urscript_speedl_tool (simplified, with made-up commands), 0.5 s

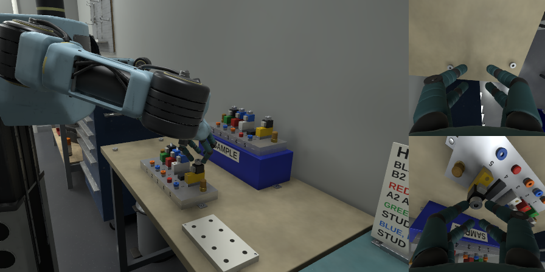R -6 318 813, 14 93 33, -92 0 38, 25, tips 19 -20 131, 19 21 131, -19 11 128, -19 -12 128. L -256 296 1206, 0 100 0, -80 0 -60, 32, tips 18 24 131, 19 -24 131, -19 -24 131, -19 24 131. Base. Camera 1288, 1 30 95, 100 -2 0

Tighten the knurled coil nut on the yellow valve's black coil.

right: speedl(in_tool([0.014, 0.027, -0.005, -0.83, 0.00, -2.07]), a=5)
right: rq_move(198)
right: set_thumb([0.000, 0.000, 0.000])
right: set_index([0.000, 0.000, 0.000])
right: set_middle([0.000, 0.015, 0.005])
right: set_ring([0.000, -0.013, 0.005])
left: speedl(in_tool([0.000, 0.000, 0.000, 0.00, 0.00, 0.00]), a=5)
left: rq_move(181)
left: set_thumb([0.000, 0.000, 0.000])
left: set_index([0.000, 0.000, 0.000])
left: set_middle([0.000, 0.000, 0.000])
left: set_ring([0.000, 0.000, 0.000])
set_base([0.000, 0.000, 0.000])
